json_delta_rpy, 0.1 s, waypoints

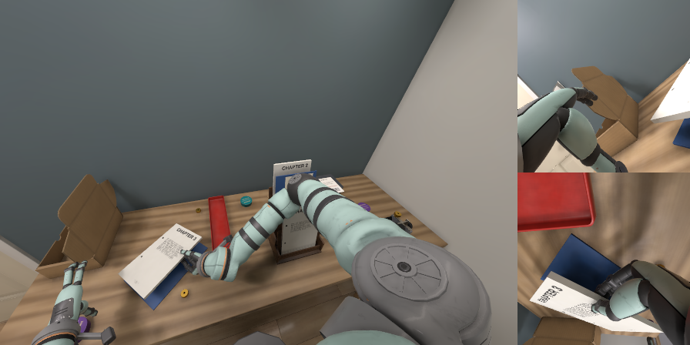R 471 -45 67, 93 37 -5, -16 27 -95, 2, tips 10 31 104, 20 43 105, 6 48 103. L 502 186 100, 64 -6 -77, -76 7 -64, 81, tips 13 25 95, 18 -104 95, 3 -104 96. Base. Camera 110 -52 644, 62 -49 -61, -59 -81 5

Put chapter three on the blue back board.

{"right": {"position": {"x": -0.1, "y": -0.7, "z": -11.1}, "rotation": {"roll": 0.2, "pitch": 0.1, "yaw": -0.1}, "grip": 0.00, "thumb": {"thumb_x": 17.0, "thumb_y": 38.0, "thumb_z": -25.0}, "index": {"index_x": -5.9, "index_y": -23.1, "index_z": -13.8}, "middle": {"middle_x": -2.0, "middle_y": -18.0, "middle_z": -11.0}}, "left": {"position": {"x": 0.0, "y": 0.2, "z": 0.0}, "rotation": {"roll": 0.1, "pitch": 0.0, "yaw": 0.0}, "thumb": {"thumb_x": 0.0, "thumb_y": 0.2, "thumb_z": -0.1}, "index": {"index_x": 0.1, "index_y": 0.5, "index_z": 0.7}, "middle": {"middle_x": -0.1, "middle_y": 0.0, "middle_z": -0.1}}, "base": {"forward": 0.1, "left": -0.8, "turn_left": 0.0}}
